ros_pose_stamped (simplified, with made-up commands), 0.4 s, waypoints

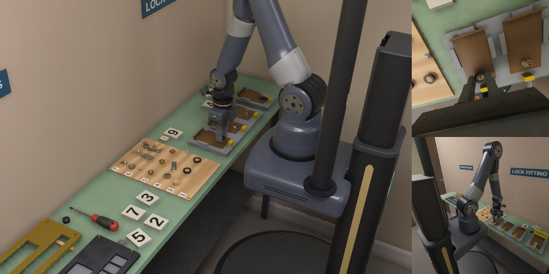R 331 -46 38, -1 0 -100, -3 -100 0, 25. Base. Camera -260 1253 1008, 37 -74 -57, -89 -46 2
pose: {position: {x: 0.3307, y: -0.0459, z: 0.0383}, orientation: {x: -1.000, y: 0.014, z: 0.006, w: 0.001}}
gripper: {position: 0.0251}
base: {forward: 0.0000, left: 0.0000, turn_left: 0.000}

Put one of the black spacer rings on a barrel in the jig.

pose: {position: {x: 0.3307, y: -0.0464, z: 0.0283}, orientation: {x: -1.000, y: 0.014, z: 0.006, w: 0.001}}
gripper: {position: 0.0000}
base: {forward: 0.0000, left: 0.0001, turn_left: 0.000}
